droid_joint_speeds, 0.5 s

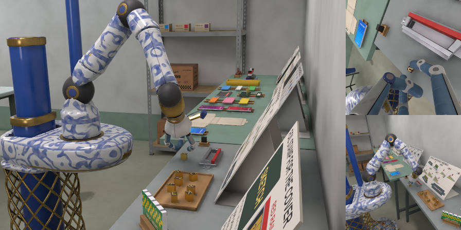R joints -14 34 -31 117 57 67 27, 437 70 55, -8 60 -80, 12 -79 -60, 36, tips 0 28 103, 22 12 146, -21 12 147. Torso joints 526. Base. Camera 945 -1113 467, -41 88 -23, 91 42 -2

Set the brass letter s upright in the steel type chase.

[-0.88, -0.22, -0.33, 0.11, -0.70, -0.69, 0.97, 0.75, 0.000, 0.000, 0.000, 0.000, 0.000, 0.000, 0.000, 0.000, 0.000, 0.000, 0.000, 0.000, 0.000]
